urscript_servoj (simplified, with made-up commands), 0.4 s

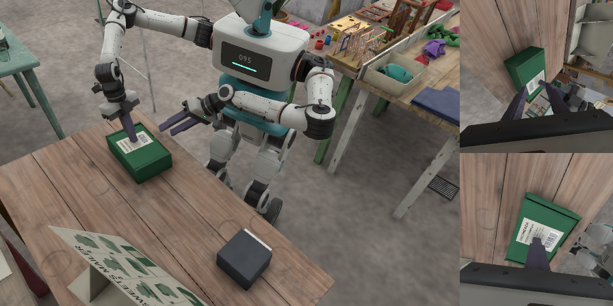R joints 116 49 -124 92 -61 67 -54, 499 -247 899, 1 25 -97, -100 7 0, 0. L joints 95 23 -98 119 -132 46 -5, 442 -125 963, 43 -67 -61, 67 -22 71, 50. Torso joints 309. Base. Camera 1080 461 1722, -62 -33 -71, -52 85 6
right: servoj([2.0226, 0.8620, -2.1726, 1.6070, -1.0704, 1.1718, -0.9495])
right: rq_move(255)
left: servoj([1.6646, 0.4063, -1.7102, 2.0823, -2.3036, 0.7980, -0.0786])
left: rq_move(155)
set_torso([0.309])
set_base([0.000, 0.000, 0.0000])

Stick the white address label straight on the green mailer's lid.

right: servoj([2.0100, 0.8703, -2.1872, 1.6312, -1.0817, 1.1439, -0.9410])
left: servoj([1.6706, 0.4150, -1.7126, 2.0818, -2.2903, 0.7918, -0.0899])
set_base([0.000, 0.000, -0.0002])
